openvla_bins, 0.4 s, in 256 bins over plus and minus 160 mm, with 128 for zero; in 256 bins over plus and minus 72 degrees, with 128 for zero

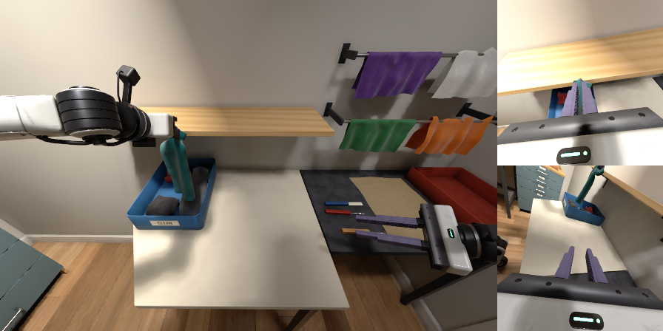R 298 161 439, -80 7 60, 33 -79 52, 29. L -227 -99 498, 0 -10 99, 100 1 0, 9. Base. Head 0 38. Camera 576, 0 -79 -61

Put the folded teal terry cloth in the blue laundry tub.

128 128 128 128 128 128 58 130 142 137 128 128 128 6 128 128 128 128 128
